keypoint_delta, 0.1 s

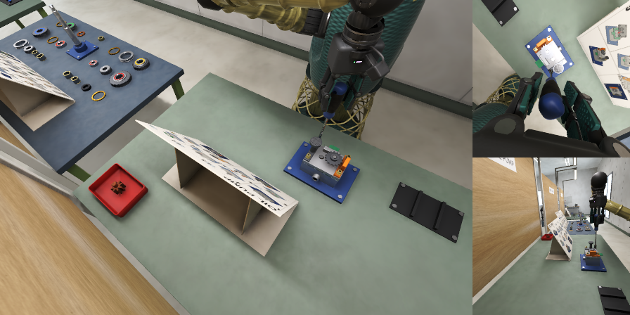R 206 399 399, 0 100 -1, -100 0 -1, 42. Base. Camera 674, -7 85 52, 100 8 0

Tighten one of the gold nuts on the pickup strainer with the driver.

R500500501499501500499500500 B500500500
